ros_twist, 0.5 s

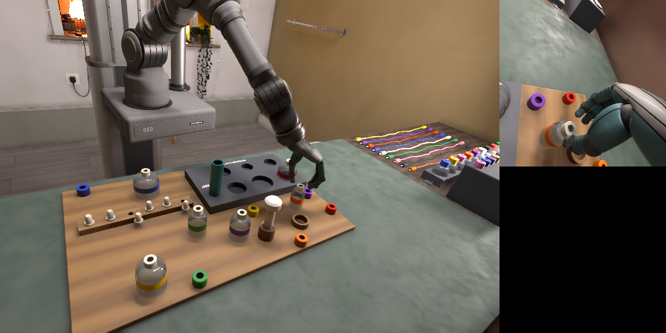R 587 178 828, -1 0 -100, 75 66 -1, 28, tips 13 19 105, 18 60 105, 3 60 105. Base. Camera 919 -292 1177, -64 57 -51, 60 79 13

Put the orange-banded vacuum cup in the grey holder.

twist: {linear: {x: -0.001, y: 0.001, z: -0.026}, angular: {x: 0.00, y: 0.00, z: 0.00}}
gripper: {position: 0.028}
thumb: {thumb_x: 0.000, thumb_y: 0.000, thumb_z: 0.000}
index: {index_x: 0.000, index_y: 0.000, index_z: 0.000}
middle: {middle_x: 0.000, middle_y: 0.000, middle_z: 0.000}
cmd_vel: {linear: {x: 0.000, y: 0.000}, angular: {z: 0.000}}
